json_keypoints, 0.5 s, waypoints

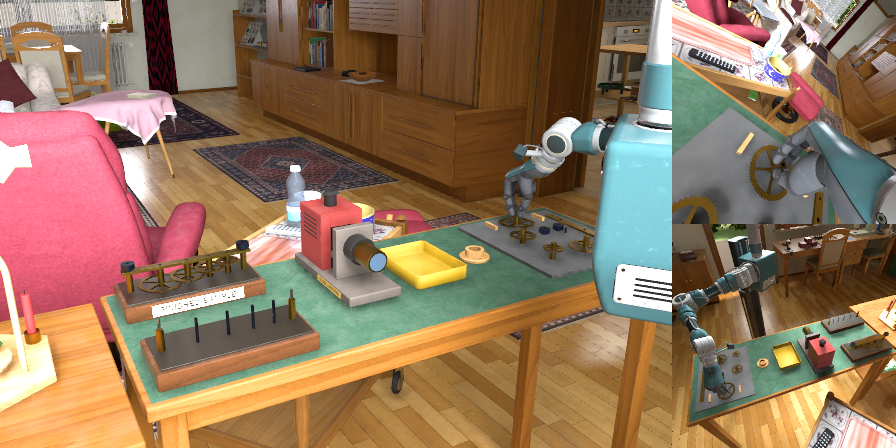R 333 -651 43, 1 1 -100, 79 -61 0, 3, tips 16 37 124, 24 54 125, 6 56 125, -10 40 63, -21 40 56. Base. Camera 62 881 553, 41 -85 -34, -90 -44 -1
{"arm": {"points": [332.6, -652.2, 163.3, 324.1, -643.7, 43.3, 342.5, -657.8, 43.2], "thumb": [15.8, 36.5, 123.6], "index": [23.8, 53.7, 124.9], "middle": [6.1, 55.8, 125.2], "ring": [-10.1, 40.2, 62.5], "little": [-21.0, 39.5, 55.7]}, "base": [0.0, 0.0, 0.000]}

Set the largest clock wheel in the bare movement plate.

{"arm": {"points": [332.1, -651.4, 195.3, 325.1, -644.3, 75.3, 341.4, -656.7, 75.4], "thumb": [15.3, 41.4, 122.2], "index": [23.2, 51.2, 124.0], "middle": [6.0, 52.2, 123.4], "ring": [-10.1, 41.1, 59.3], "little": [-21.0, 40.0, 53.7]}, "base": [-0.1, -0.2, 0.000]}
